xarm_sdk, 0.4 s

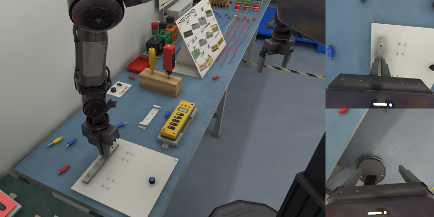R 403 -186 935, 0 0 -100, 0 -100 0, 110. L 284 541 818, 0 0 -100, -71 -71 0, 8. Base. Camera -353 550 1493, 74 -25 -63, -33 -94 -1
right.set_servo_cartesian([403.0, -185.8, 935.0, 179.9, 0.1, 0.0])
right.set_gripper_position(850)
left.set_servo_cartesian([283.8, 541.2, 818.1, 180.0, 0.0, -45.1])
left.set_gripper_position(59)
base.move(0.0, 0.0, 0.0)

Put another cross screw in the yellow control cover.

right.set_servo_cartesian([402.8, -185.6, 935.1, 180.0, 0.1, 0.0])
left.set_servo_cartesian([283.7, 531.9, 876.6, 180.0, 0.0, -45.1])
left.set_gripper_position(0)
